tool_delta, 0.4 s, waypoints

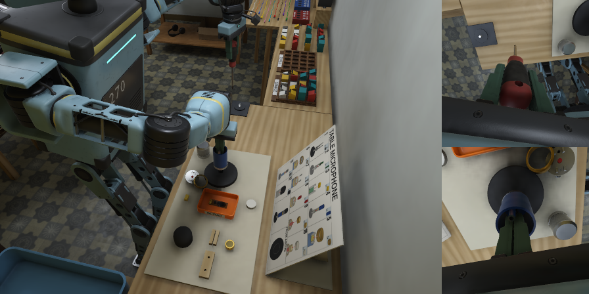R -15 745 724, 0 100 -2, -97 0 23, 0. L 34 525 1010, 1 100 0, -56 1 -83, 31. Base. Camera 889, -1 71 70, 100 2 0

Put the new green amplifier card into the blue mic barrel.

R500500501500500500512 L500500500500500500469 B500500500
